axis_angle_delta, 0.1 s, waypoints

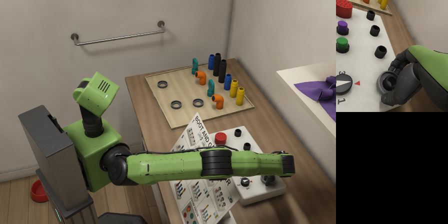R 553 -428 81, -7 5 -100, 85 53 -3, 51, tips 15 12 124, 24 78 125, 6 79 126, -10 43 55. Base. Camera -266 -858 1187, 45 59 -67, 79 -62 -2

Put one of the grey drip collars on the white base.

position: 0.0 0.0 -0.7; rotation: 0.08 -0.19 -0.98 0.2; gripper: 3.7; thumb: 0.1 1.4 -0.2; index: 0.0 -0.7 -0.1; middle: 0.0 -0.9 -0.2; ring: 0.0 0.0 0.0
base: 0.0 0.0 0.0
